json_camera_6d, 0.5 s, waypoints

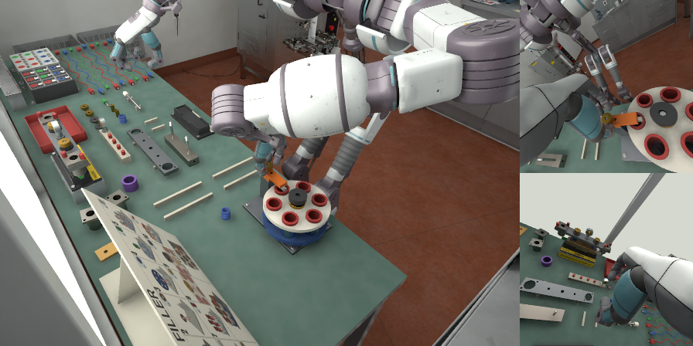R -355 -310 1027, -3 74 67, -92 24 -32, 26, tips 24 26 134, 25 90 136, 9 54 93. L 21 -25 895, -1 71 70, -51 60 -62, 31, tips 22 -32 153, 34 -84 155, 8 -84 154. Base. Camera 710, 3 -74 -67
{"right": {"position": [-0.355, -0.310, 1.027], "rotation": [0.398, 0.623, -0.674, -0.917, 0.244, -0.316], "gripper": 0.026, "thumb": [0.024, 0.026, 0.134], "index": [0.025, 0.090, 0.136], "middle": [0.009, 0.054, 0.093]}, "left": {"position": [0.021, -0.025, 0.895], "rotation": [0.860, 0.363, -0.358, -0.510, 0.598, -0.618], "gripper": 0.031, "thumb": [0.022, -0.032, 0.153], "index": [0.034, -0.084, 0.155], "middle": [0.008, -0.084, 0.154]}, "base": [0.000, 0.000, 0.000]}

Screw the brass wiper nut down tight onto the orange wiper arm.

{"right": {"position": [-0.355, -0.310, 1.027], "rotation": [0.398, 0.623, -0.674, -0.917, 0.244, -0.316], "gripper": 0.026, "thumb": [0.024, 0.026, 0.134], "index": [0.025, 0.090, 0.135], "middle": [0.009, 0.055, 0.092]}, "left": {"position": [0.021, -0.024, 0.895], "rotation": [0.860, 0.364, -0.357, -0.510, 0.599, -0.618], "gripper": 0.021, "thumb": [0.021, -0.037, 0.153], "index": [0.034, -0.078, 0.155], "middle": [0.009, -0.080, 0.155]}, "base": [0.000, 0.000, 0.000]}
